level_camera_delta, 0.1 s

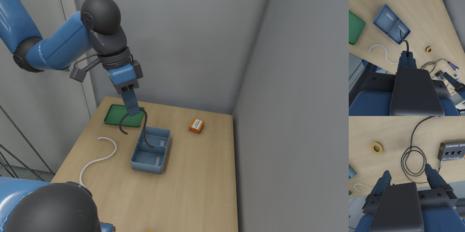R -95 445 86, 0 100 0, -19 0 -98, 94. L -80 381 435, 24 96 -12, 39 -21 -90, 5. Camera 626, 4 67 74, 100 -7 0

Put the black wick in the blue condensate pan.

L500500500500500500495
